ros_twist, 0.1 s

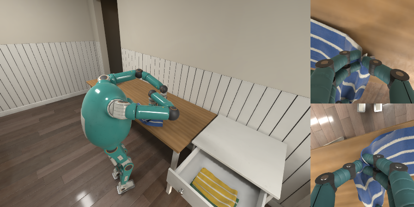R 329 -88 936, 0 -1 -100, -3 100 -1, 0, tips 0 -7 143, 12 8 146, -12 7 145. L 461 -56 939, 1 -1 -100, 45 -89 1, 0, tips 0 7 144, 12 -10 146, -12 -9 146. Base. Camera -160 -911 1666, 45 72 -52, 86 -51 5

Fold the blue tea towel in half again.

right_twist: {linear: {x: -0.018, y: 0.117, z: 0.063}, angular: {x: 0.00, y: -0.04, z: 0.22}}
right_gripper: {position: 0.000}
right_thumb: {thumb_x: 0.000, thumb_y: 0.000, thumb_z: 0.000}
right_index: {index_x: 0.000, index_y: 0.000, index_z: 0.000}
right_middle: {middle_x: 0.000, middle_y: 0.000, middle_z: 0.000}
left_twist: {linear: {x: -0.026, y: 0.106, z: 0.074}, angular: {x: 0.00, y: -0.01, z: -0.22}}
left_gripper: {position: 0.000}
left_thumb: {thumb_x: 0.000, thumb_y: 0.000, thumb_z: 0.000}
left_index: {index_x: 0.000, index_y: 0.000, index_z: 0.000}
left_middle: {middle_x: 0.000, middle_y: 0.000, middle_z: 0.000}
cmd_vel: {linear: {x: 0.000, y: 0.000}, angular: {z: 0.00}}
